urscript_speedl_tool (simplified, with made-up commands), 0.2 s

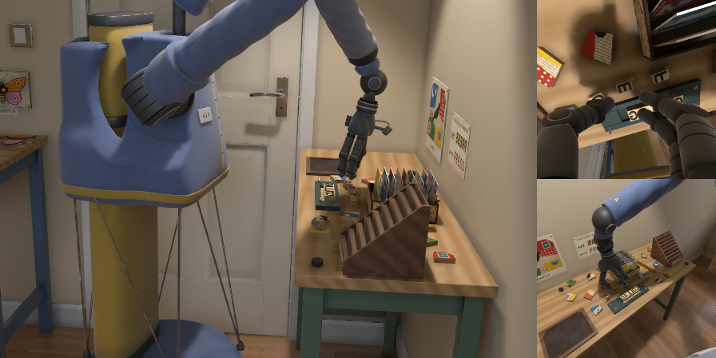R 259 519 1898, -18 98 -2, -40 -9 -91, 36, tips 0 -30 176, 15 28 178, -15 29 178. Base. Camera 1414, 1 28 96, 100 -3 0

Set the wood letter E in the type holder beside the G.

speedl(in_tool([0.011, -0.008, 0.059, 0.03, 0.04, 0.06]), a=5)
rq_move(196)
set_thumb([0.000, 0.000, 0.000])
set_index([0.000, 0.000, 0.000])
set_middle([0.000, 0.000, 0.000])
set_base([0.000, 0.000, 0.00])
